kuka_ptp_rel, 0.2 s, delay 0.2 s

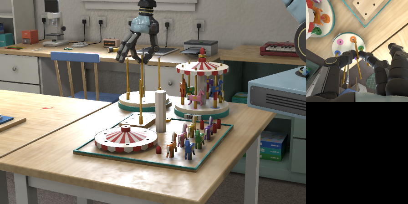R joints 14 41 25 86 -13 54 -52, 818 59 226, 3 10 -99, 42 90 11, 2, tips 0 -13 176, 30 97 175, 0 13 177, -30 95 176. Torso joints 482. Base. Camera -646 1410 575, 70 -67 -26, -70 -72 -1

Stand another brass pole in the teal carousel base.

PTP_REL {A1 -0.26, A2 0.07, A3 -0.19, A4 -0.18, A5 -0.23, A6 0.25, A7 0.13}
GRIP(0.0)
